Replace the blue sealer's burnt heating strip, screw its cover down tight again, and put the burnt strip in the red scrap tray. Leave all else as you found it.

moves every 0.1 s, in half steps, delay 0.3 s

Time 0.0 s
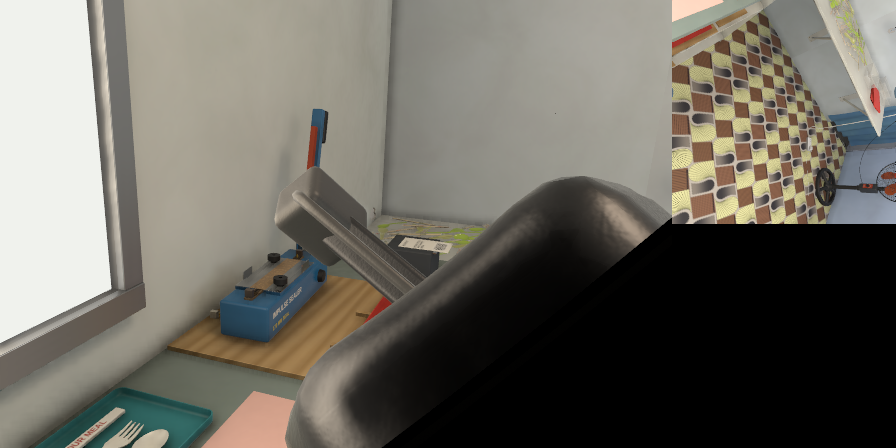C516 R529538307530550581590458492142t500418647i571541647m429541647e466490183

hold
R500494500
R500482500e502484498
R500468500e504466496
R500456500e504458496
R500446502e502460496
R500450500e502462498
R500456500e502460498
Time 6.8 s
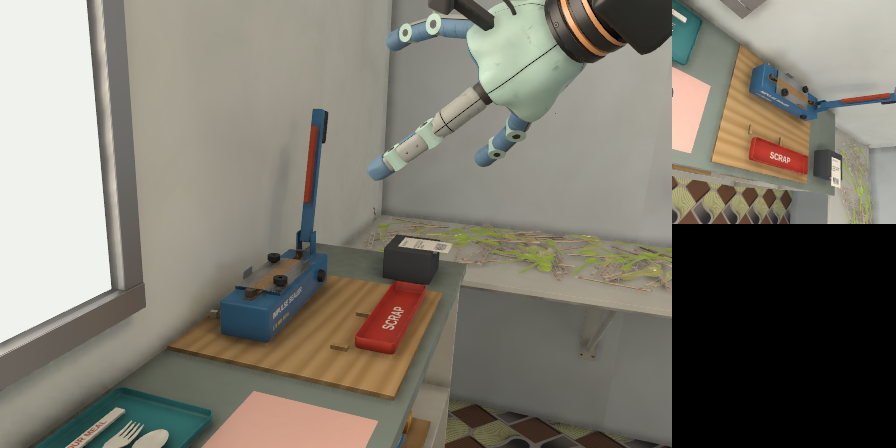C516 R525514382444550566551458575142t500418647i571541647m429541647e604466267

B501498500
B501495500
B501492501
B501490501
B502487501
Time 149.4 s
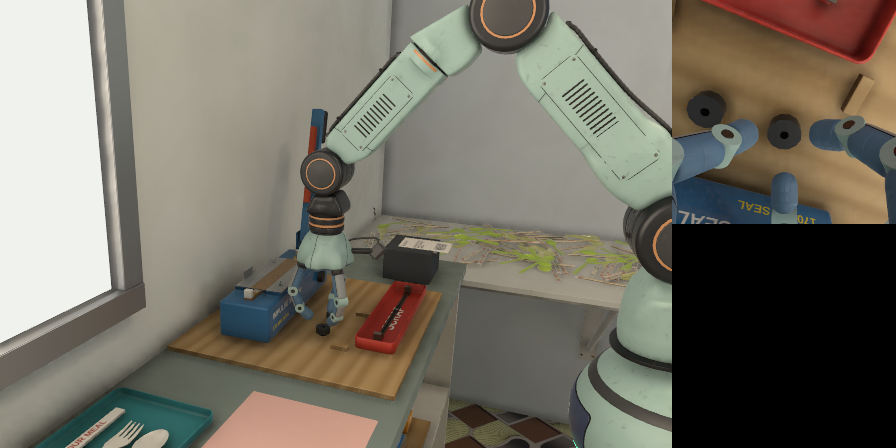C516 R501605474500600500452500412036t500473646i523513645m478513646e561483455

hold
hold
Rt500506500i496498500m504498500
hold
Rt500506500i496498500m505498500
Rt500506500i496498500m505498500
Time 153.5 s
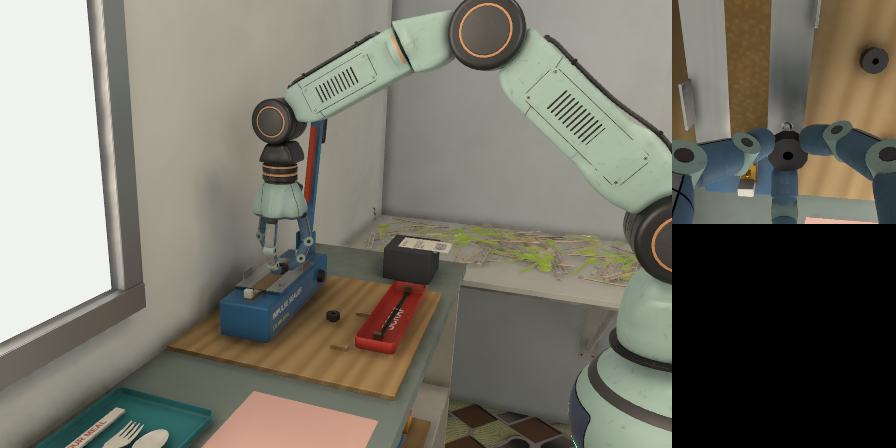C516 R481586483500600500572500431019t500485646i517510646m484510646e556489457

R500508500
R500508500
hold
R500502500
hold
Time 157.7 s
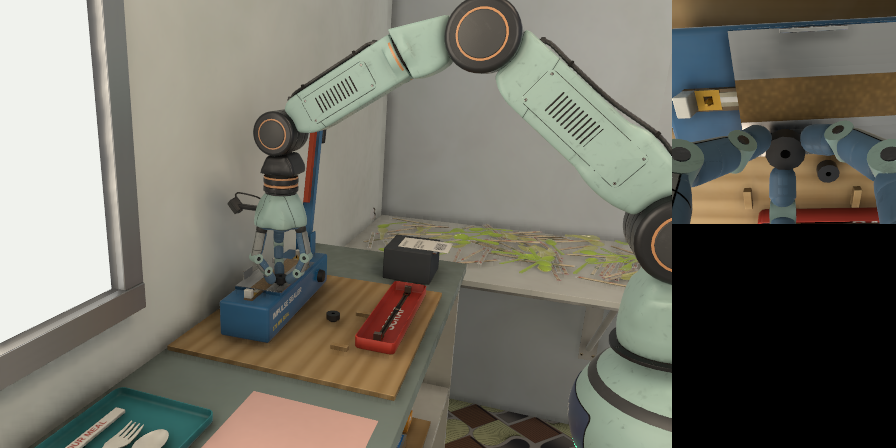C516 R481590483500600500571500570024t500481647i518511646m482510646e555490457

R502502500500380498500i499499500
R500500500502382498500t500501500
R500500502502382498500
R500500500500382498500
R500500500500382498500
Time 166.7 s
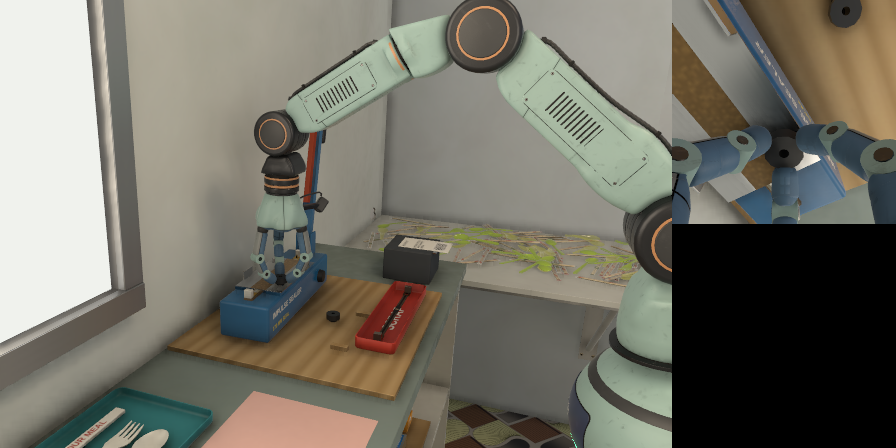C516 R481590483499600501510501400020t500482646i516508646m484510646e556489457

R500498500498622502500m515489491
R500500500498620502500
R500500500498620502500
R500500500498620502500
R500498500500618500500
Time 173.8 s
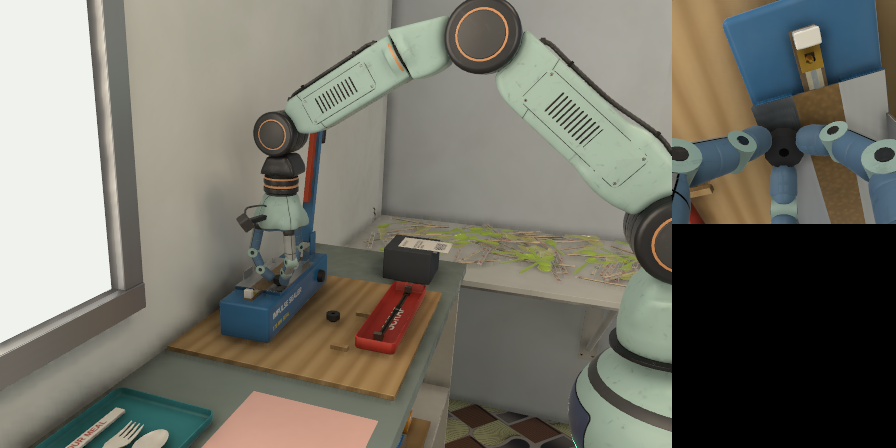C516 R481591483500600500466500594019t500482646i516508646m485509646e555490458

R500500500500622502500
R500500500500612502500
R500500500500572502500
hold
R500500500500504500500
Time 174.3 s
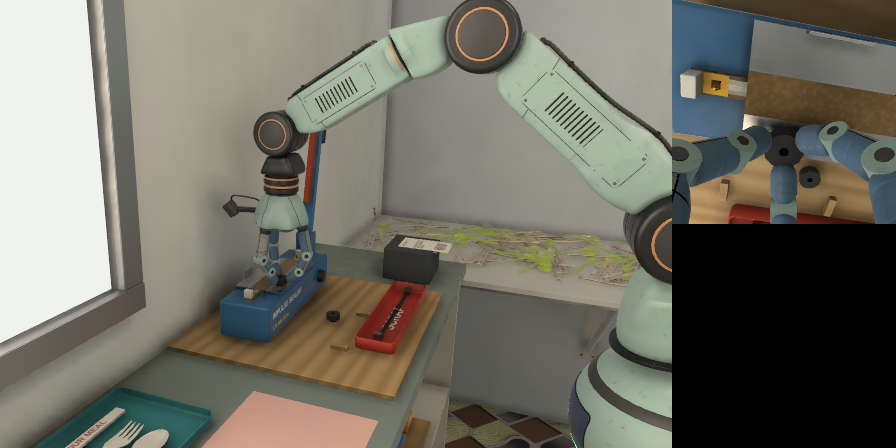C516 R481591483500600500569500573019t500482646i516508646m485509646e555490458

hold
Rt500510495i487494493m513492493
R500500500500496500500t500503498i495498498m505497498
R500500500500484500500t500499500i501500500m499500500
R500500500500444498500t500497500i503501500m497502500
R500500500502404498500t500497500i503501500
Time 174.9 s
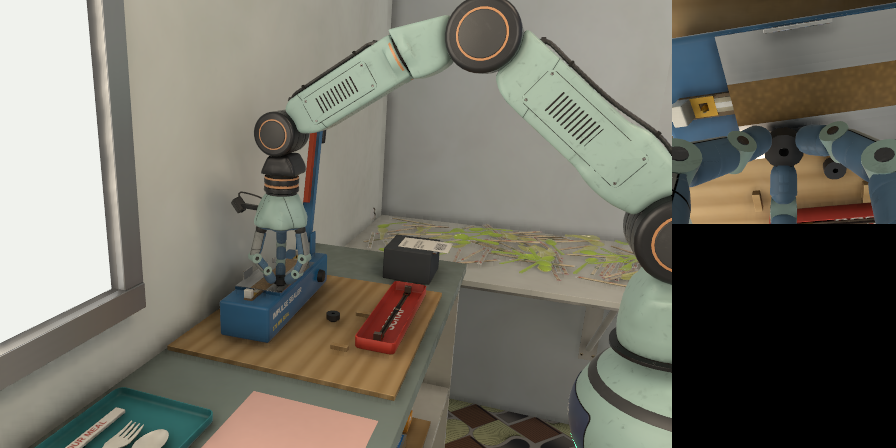C516 R481591483499600500582500557019t500482646i516509646m485509647e555489457

R500500500502386498500
R500500500502380498500
R500500500500380498500i501501500m499501500
R500500500500382498500
R500500500500382498500t500499500
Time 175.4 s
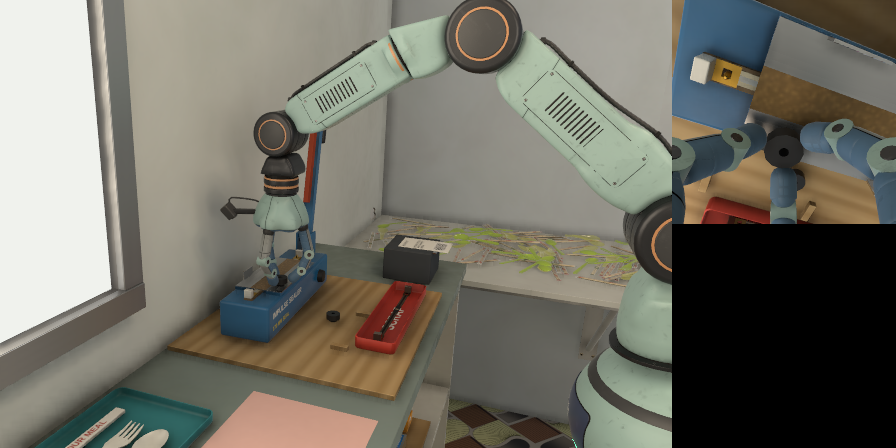C516 R481591483500600501535499594026t500478646i519510646m481510647e555490457

R500500500502382498500
R500500500502380498500
R500500500500382498500
R500500500500382498500
R500500502500380498500
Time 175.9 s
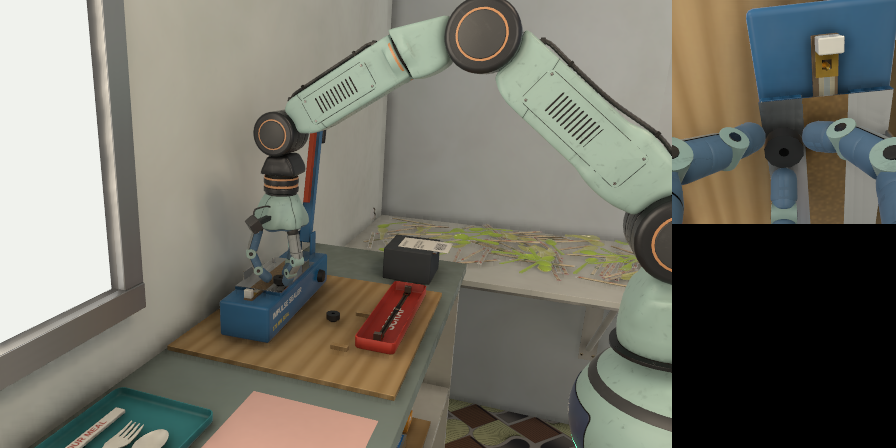C516 R481591483500600501431499572029t500477646i520511646m481511647e555490457

R500500500502382498500
R500500500502382498500
R500500500502380498500
R500500500500380498500
R500500500500382498500
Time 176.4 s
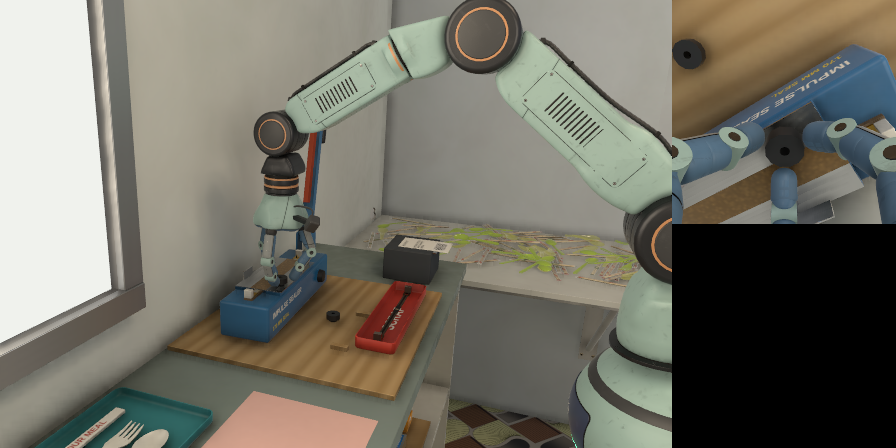C516 R481591483500600500404500471029t500477646i520511646m481511647e555490458

R500500500502382498500
R500500500502380498500
R500500500500382498500
R500500500500382498500
R500500500502390500500
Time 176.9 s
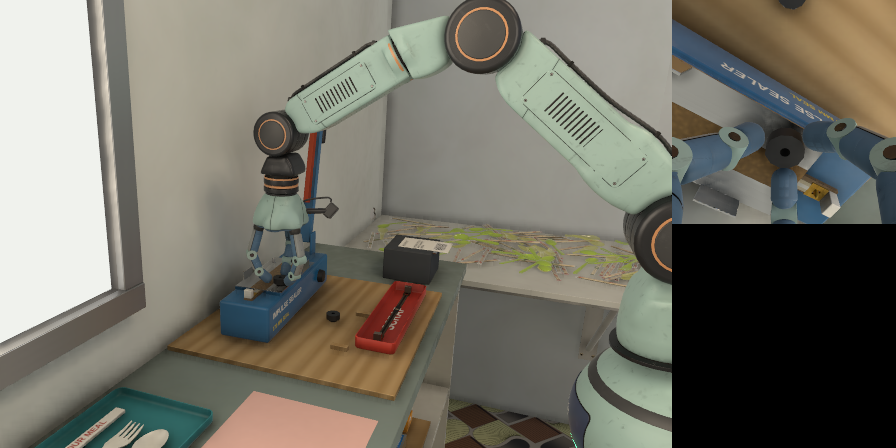C516 R481591483500600501484500401029t500477646i520511646m481511647e555490458

R500500500502430500500
hold
R500500500500496500500
hold
hold
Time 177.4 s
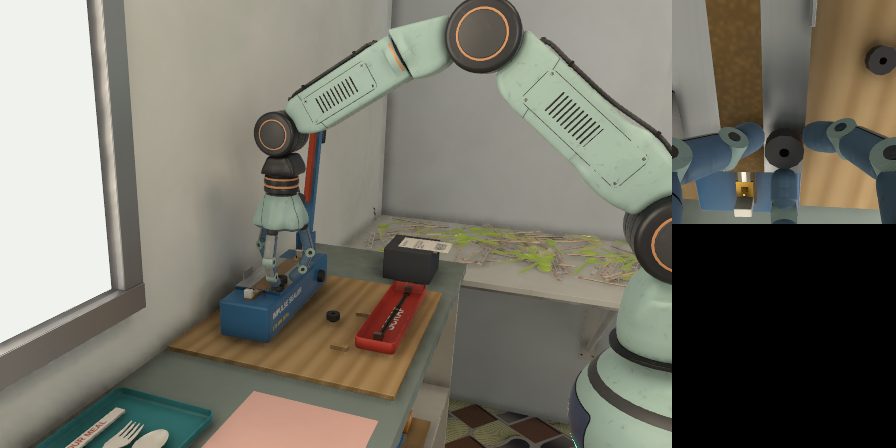C516 R481591483499600501572501430029t500477646i520511646m481511647e555490457

R500500500500504500500t500504501i496498500m505497500
R500500500500516500500
R500500500500556500500t500504500i496498500
R500500500498596502500t500506500i496498500m500500499
R500502500498616502500t500504498i496498498m505496497
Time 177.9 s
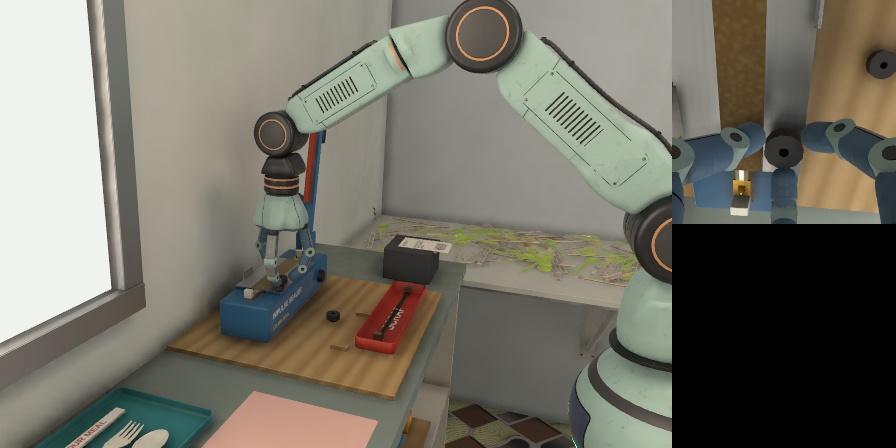C516 R481591483499600501571501430025t500479647i518510647m482510647e555489457

R500502500498620502500t500509496i489495495m512492494
R498500500498622502500t500513493i483491490m518488490
R500500500500620502500t500514493i482491490m518488490
R500500500500622502500
R500500500498618502500
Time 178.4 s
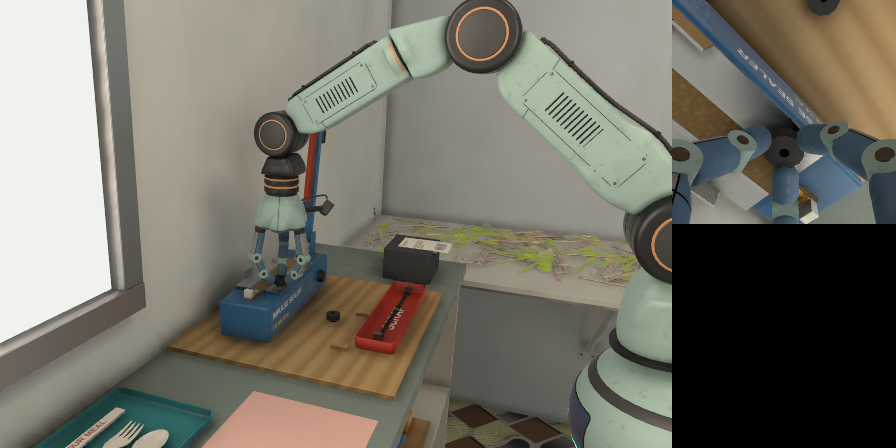C516 R481591483499600500488500401020t500482647i516509646m485510646e555490458

R500500500498618502500
R500500500498618502500
R500500500498620502500
R500500500498620502500
R498500500498620502500
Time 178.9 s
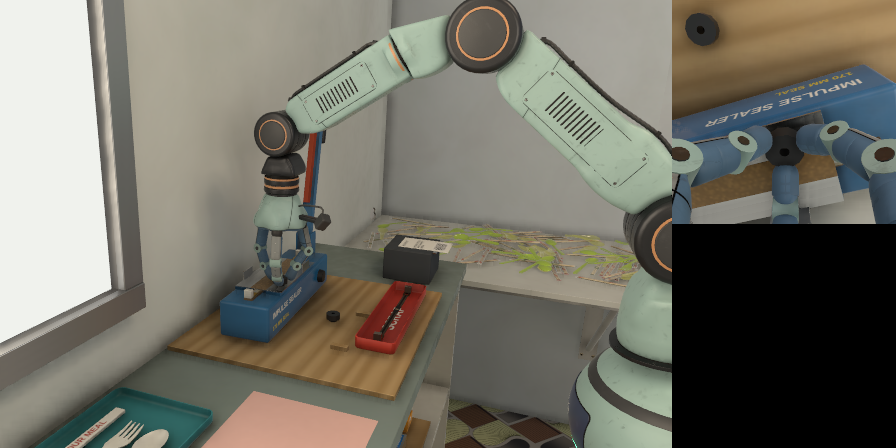C516 R481591483499600501406500467019t500482646i516508646m485510646e555489457

R498500500498620502500
R500500500498620502500
R500500500500620502500
R500500500500618502500
R500500500498620502500
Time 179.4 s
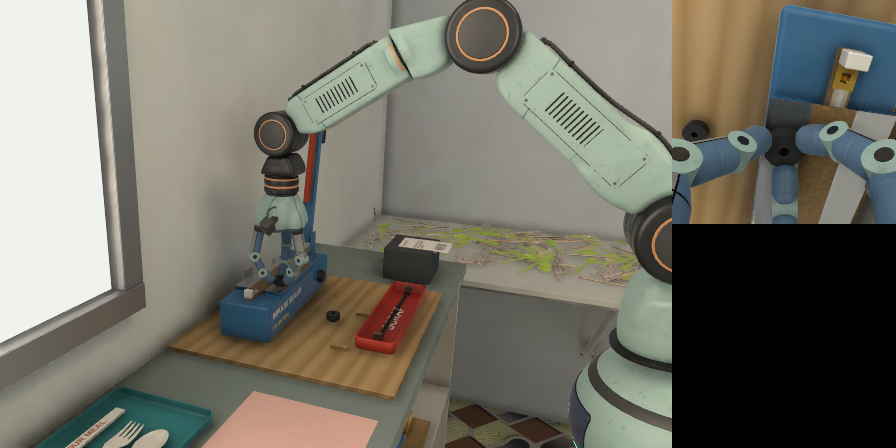C516 R481591483499600500429499571019t500482646i516508646m485509646e555490458

R500500500498620502500
R500500500498620502500i482492490m516488490
R500500500500622502500
R500500500500610502500
R500500500500568500500
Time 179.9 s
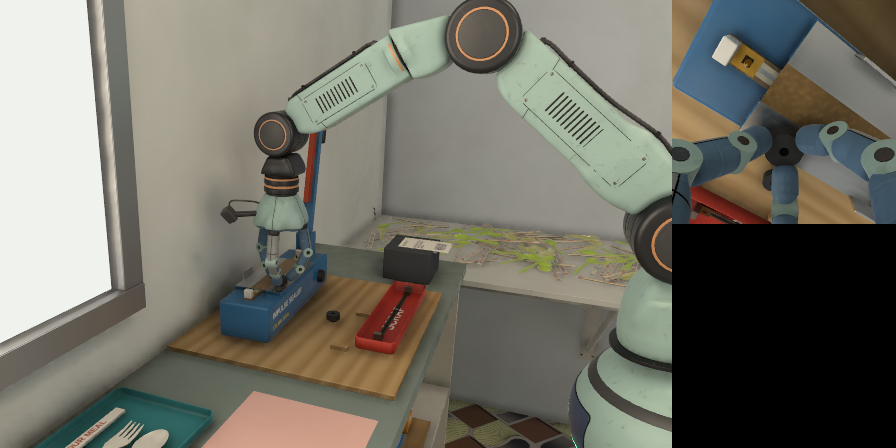C516 R481591483499600500532500595019t500482646i516508646m485509646e555490458

R500500500500528500500
Rt500511495i485493492m514490492
Rt500509496i488495494m512491494
R500500500500498500500t500507497i491496495m509493495
R500500500500496500500t500502499i497498499m503498499
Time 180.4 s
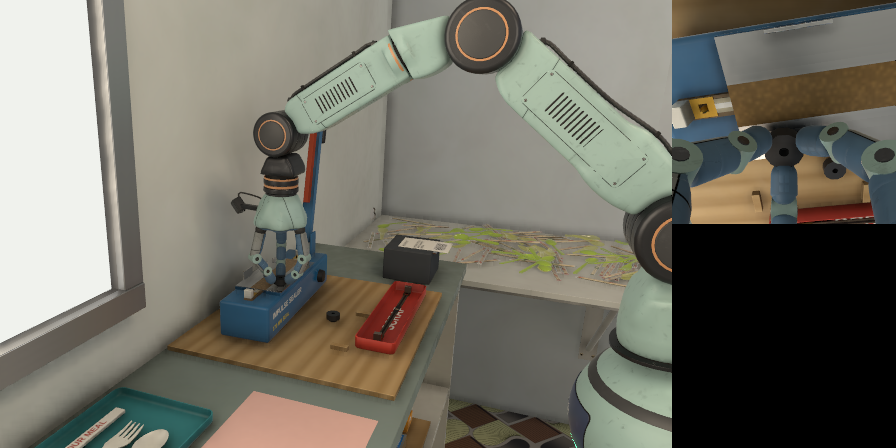C516 R481591483500600501583500556019t500482646i515509646m485509646e555490457

R500500500500484500500t500499500i501500500m499500500
R500500500500444500500t500497500i502501500m498501500
R500502500500404498500t500497500i503501500m498502500
R500502500500384498500
R500500500502382498500
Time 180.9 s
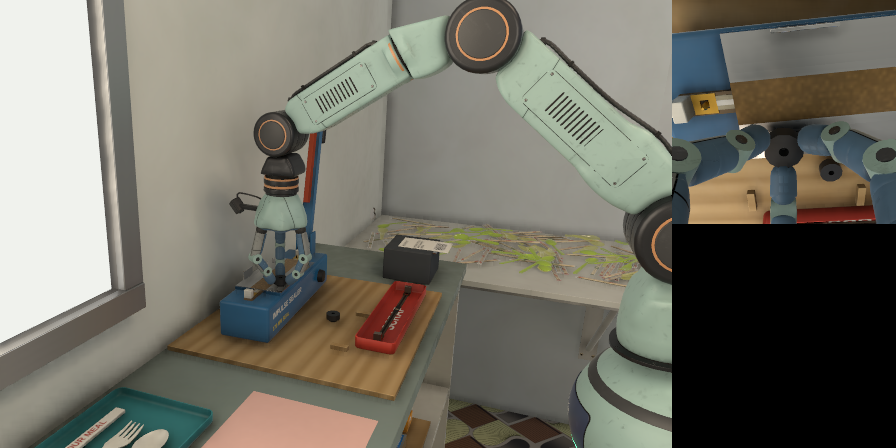C516 R481591483499600501576500565022t500481647i517510647m483509647e555490457

R500498500502380498500i501501500m499501500
R500500500500380498500t500499500
R500500500500382498500
R500500500502378498500
R500500500502382498500
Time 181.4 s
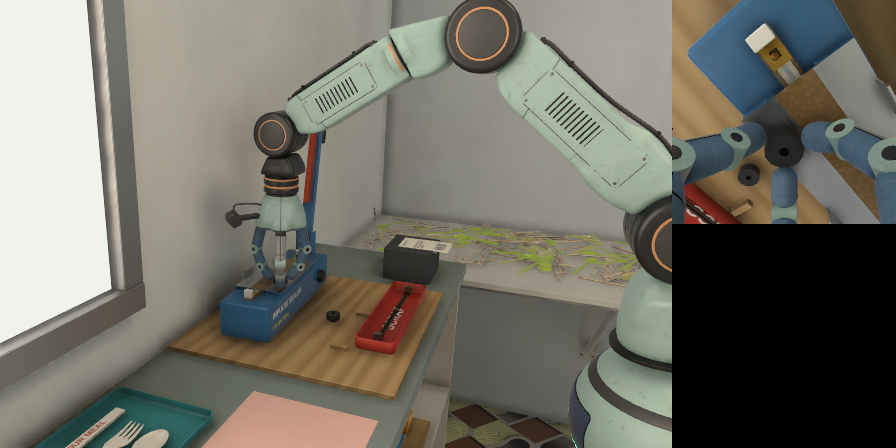C516 R481591483500600501481499598028t500478647i519511647m481511647e555490457

R500500500500382498500
R500500500500380498500
R500500500502380498500
R500500500502378498500
R500500500500380498500
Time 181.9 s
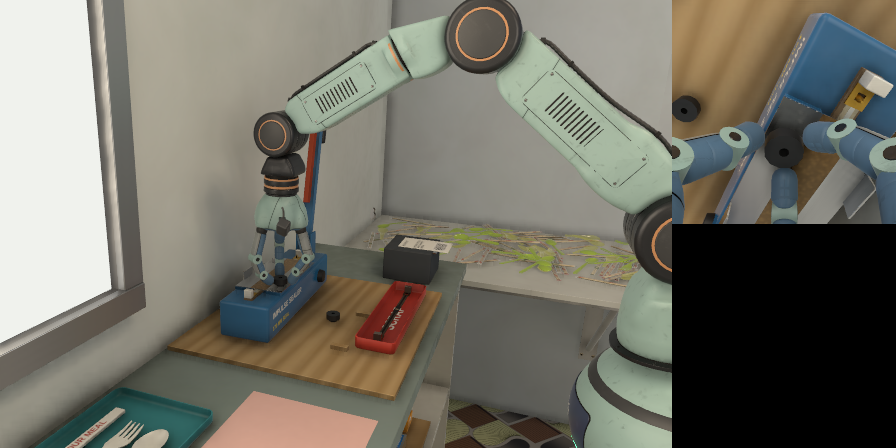C516 R481591483500600500404499527029t500477647i519511647m481512647e555490457

R500500502500382498500
R500500500502380498500
R500500500502382498500
R500500500502380498500
R500500500500380498500
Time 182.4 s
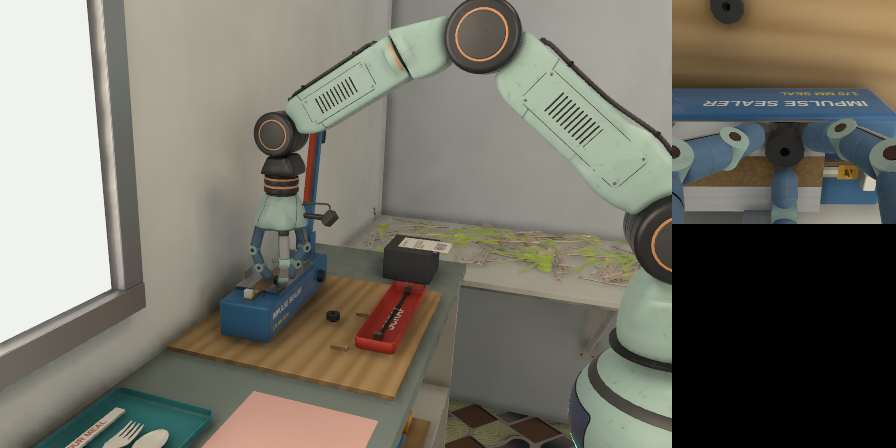C516 R481591483500600500434500425029t500477647i519511647m481512647e555490458

R500500500500378498500
R500500500502378498500
R500500500502390500500
R500500500500432500500
R500500500500474500500
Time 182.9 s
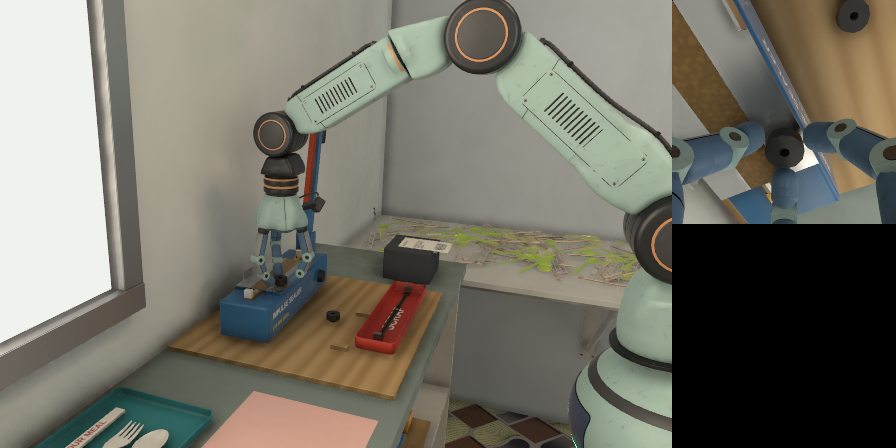C516 R481591483500600500539500408029t500477647i519511647m481512647e555490458

hold
hold
R500500500500504500500t500505500i496498500m505497500
R500500500500516500500
R500500500500552500500t500505500i496497500m505497499
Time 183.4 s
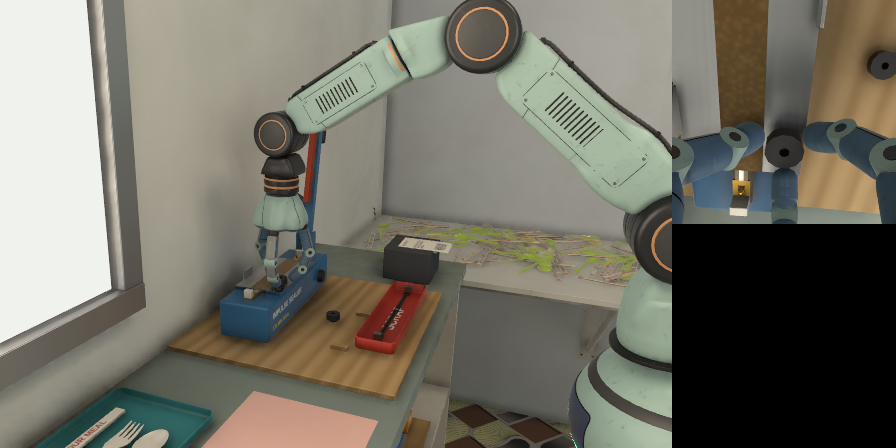C516 R481591483499600500573501432029t500477647i519511647m481512647e555490458

R500500500500588500500t500501500i498499500m501499499
R500500500498606502500t500507497i491495496m510493495
R500500500498610502500t500515493i482491490m518488489
R500500500500610502500t500520489i475487484m524484484
R500500500500614502500
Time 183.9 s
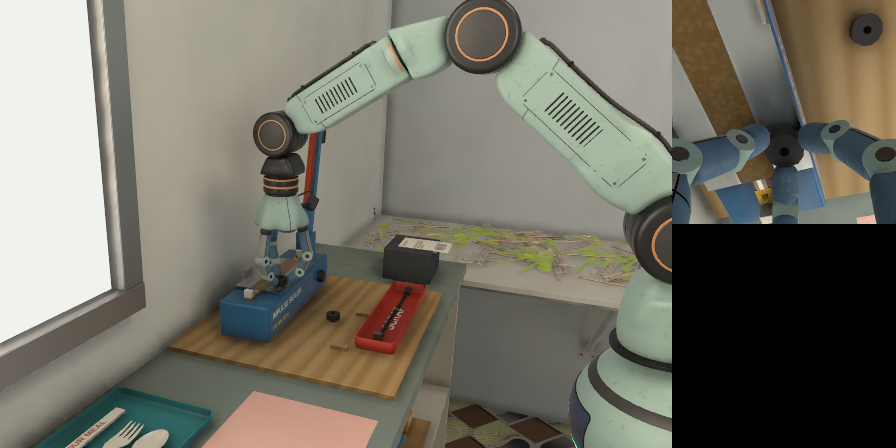C516 R481591483500600501534501406022t500481647i517509647m484510647e555490457

R500500500498612502500i476488485
R500500500498610502500
R500502500498612502500t500517491
R500504500498610500500t500514493i478490487m519486487
R502508502498610500500t500512494i482490488m519489487
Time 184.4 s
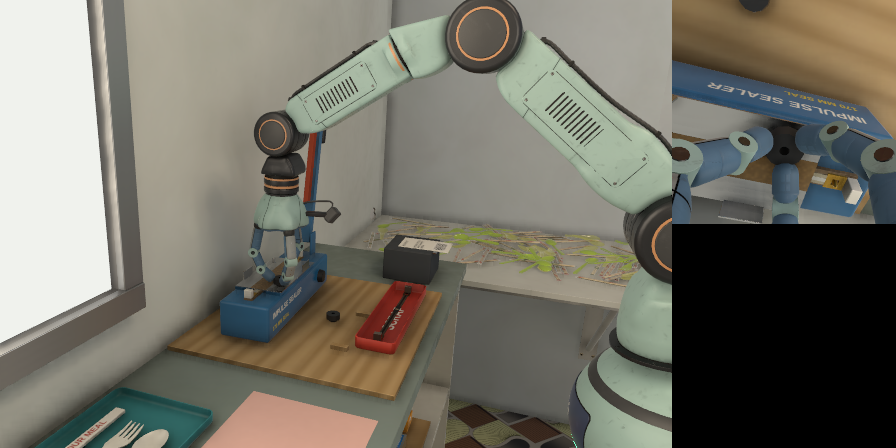C516 R481591483499600501436500423018t500483646i516508646m486509646e555489457

R502508500498610502500t500513493i481489487m520489486
R502508500498612502500
R500508500498608500500
R500508500498592500500
R500508498500572502500
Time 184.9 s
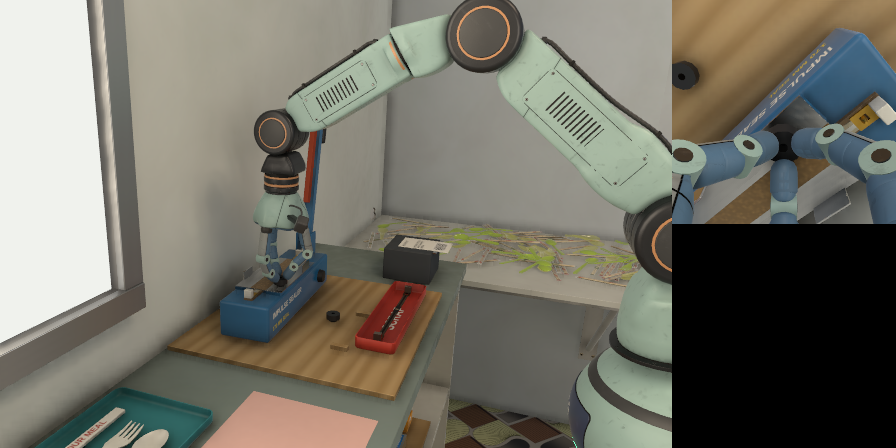C516 R481590483499600501401499515011t500487644i513507645m488507645e556489457

R500508498500564502500
R498500500500478498500
R496502500500452498500
hold
hold
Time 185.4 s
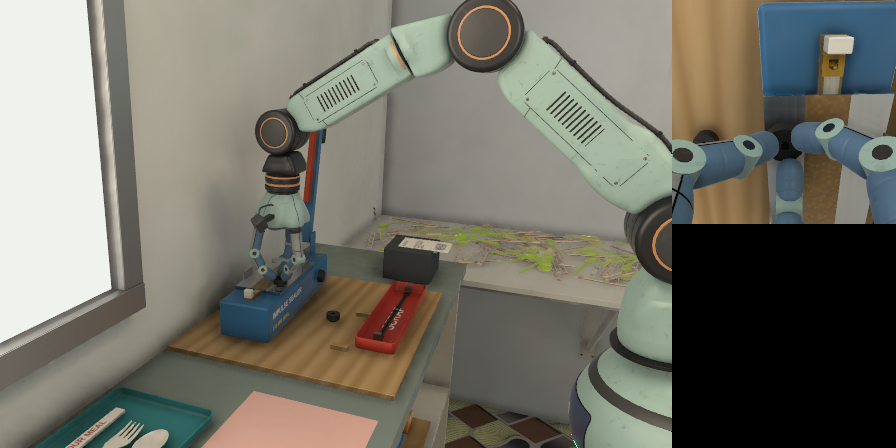C516 R482590483499600501432499573012t500487644i516505645m490510645e556489458

hold
Rt500511494i482491488m519489487
R500502502t500502498i493497495m508495494
Rt500490502i506505500m494503500
Rt500485503i512508502m487507502
Rt500483503i514509502m485508502
Rt500488502i509505502m491506502
Rt500497500m497502500
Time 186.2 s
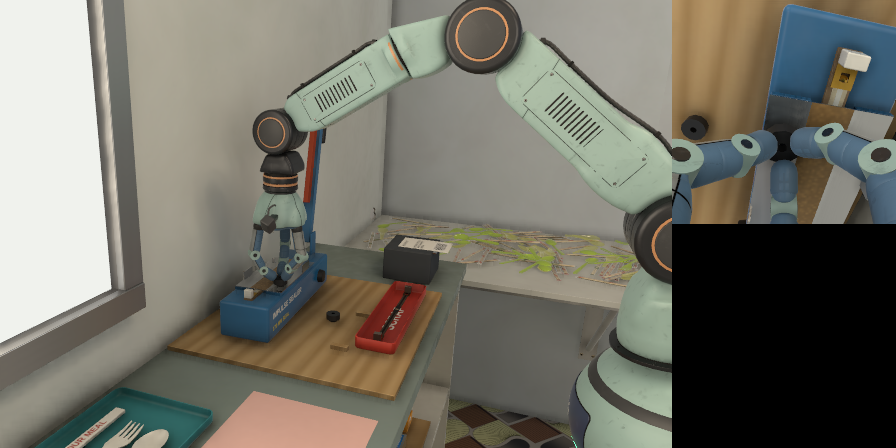C516 R481590483500600500419500559012t500486643i513506644m488507644e555490458

Rt500501500
R500498500
R500496500i499500500
R502484500
R504464500
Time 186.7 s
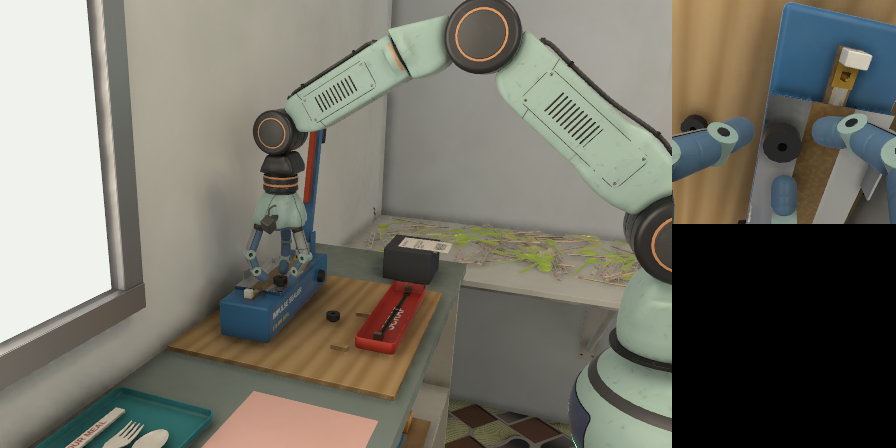C516 R481590483500600501419499559042t500470647i525514647m475514646e555490458

R518452503502492502500
R544450506504476508500
R568462510507460514500
R577480512513448517500
R575504512513442513500
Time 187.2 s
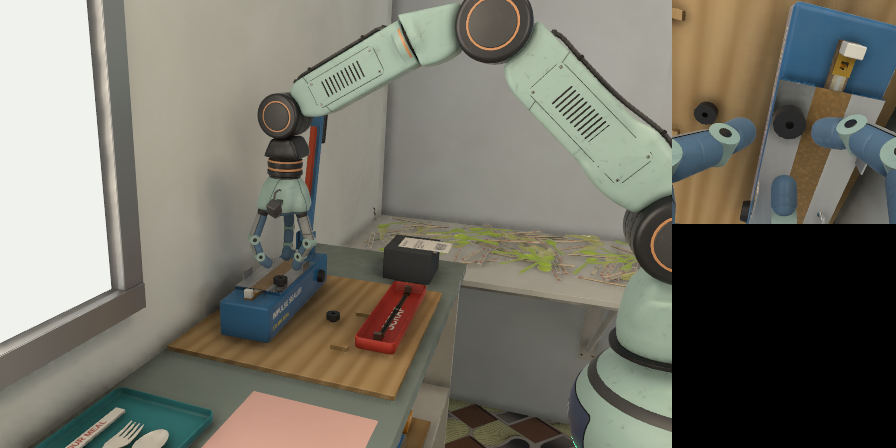C516 R484582484498600501417498555041t500471647i525514647m475514646e559486457

R567528512512434505500
R555548511506432492500
R534562508501436480500
R514568505497446476500
R504566502495458480500
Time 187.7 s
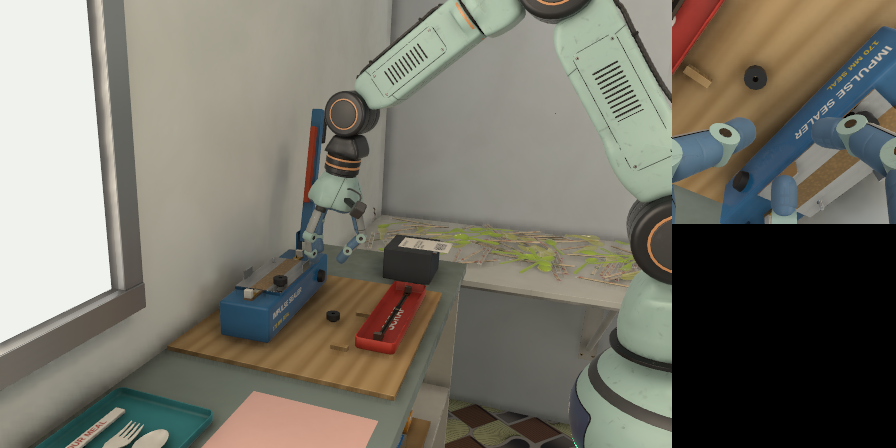C516 R503583487485599506401485505041t500471647i525514647m475514646e577472453

R502556500497472488500
R500544500498484494500
R500528500
R500512500
hold
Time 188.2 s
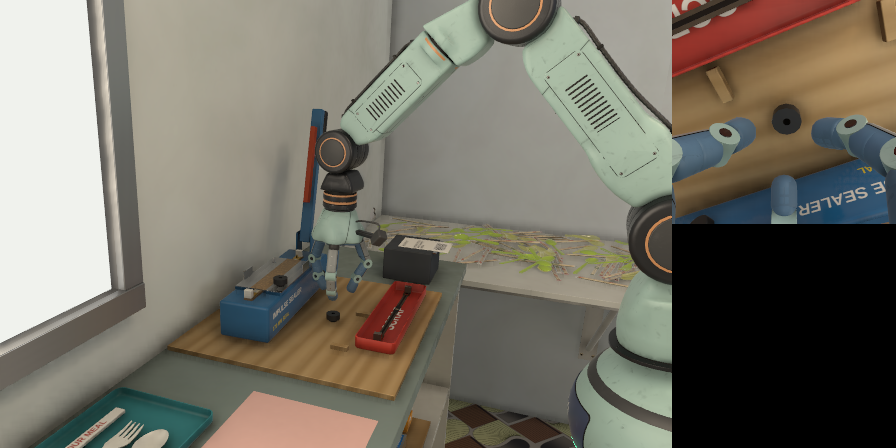C516 R506599488500600500406500465041t500471647i525514647m475514646e567480459

R500500500
hold
R498510500t500501500
R494528500
R492540500
R494538500
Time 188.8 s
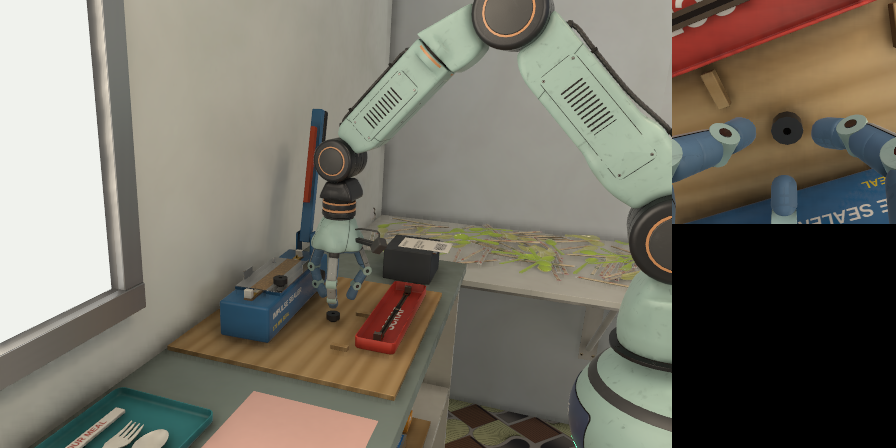C516 R506602488500600500407500464041t500471647i525514647m475514646e565481460

R498526500
hold
hold
hold
hold
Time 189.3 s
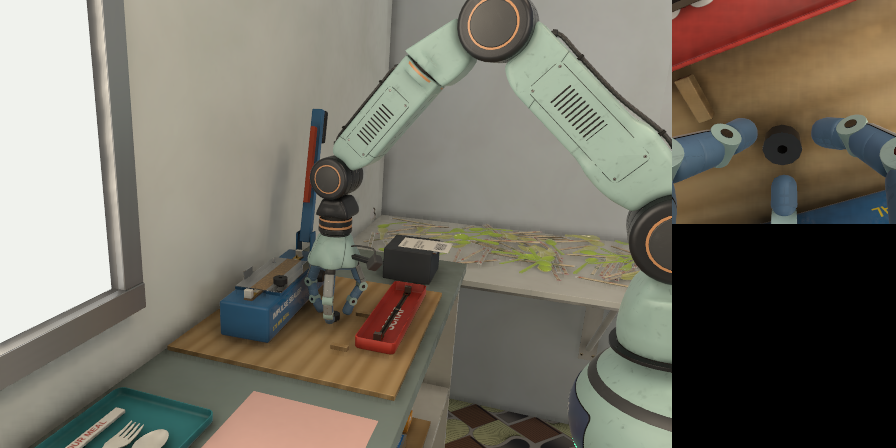C516 R505610488500600500407500464040t500472647i525514647m475514646e561486462

Rt500505500i496498500m504498500
hold
Rt500505500i496497500m504498500
Rt500505500i496497500m504498500
Rt500505500i496497500m504498500
Rt500505500i496498500m504498500
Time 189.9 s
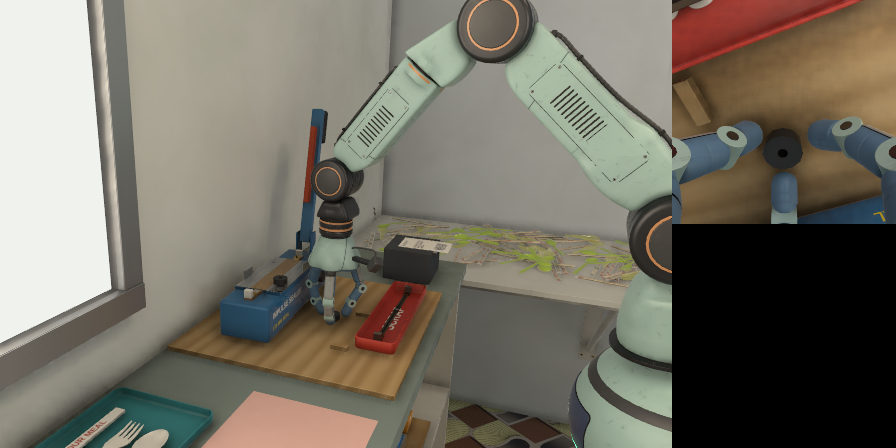C516 R505610488500600500407500464033t500476647i522513647m478513646e561486462

Rt500505500i495498500m504497500
Rt500501500i498499500m500499500
Rt500504498i494496497m506496497
Rt500509495i488493493m512493493
Rt500513493i484490490m517491490
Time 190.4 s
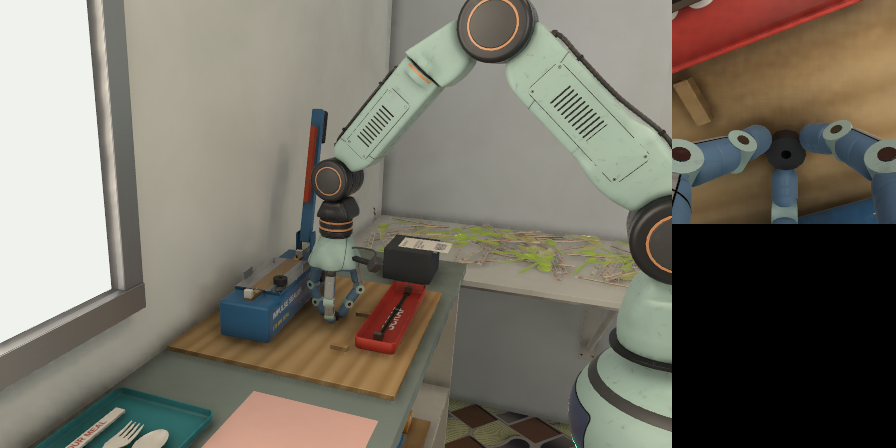C516 R505610488500600500407500464023t500482647i517510647m482511647e561486462

Rt500512494i484491491m516491491
Ri485492492
Ri484493492m515491492
hold
hold
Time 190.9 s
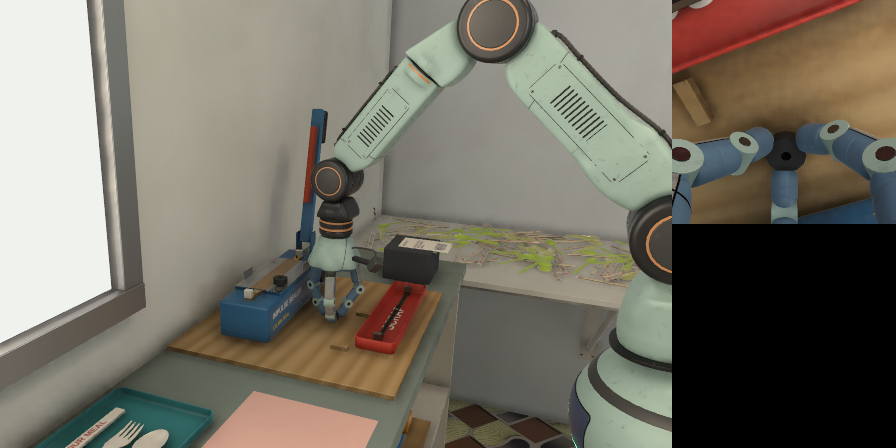C516 R505610488500600500407500464020t500484646i516508646m483510646e561486462

R500476500500498500500
R500450500500492500500
R500420502500470500500
R496402504500446498500
R481402515502428498500
R464416528502418498500
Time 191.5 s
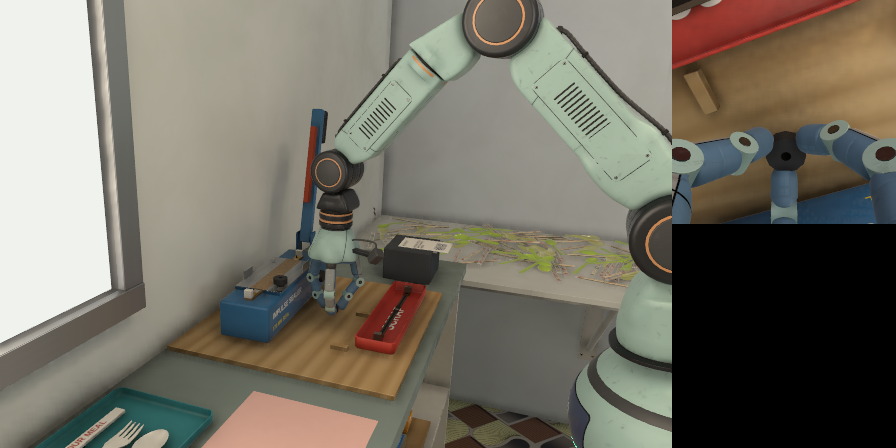C516 R505605488500600500408500462020t500484646i516508646m483510646e563483460

R448444545500416498500i484494492
R435472557500416498500
R429492562500416498500
R424498564500418500500
R429502560500430500500
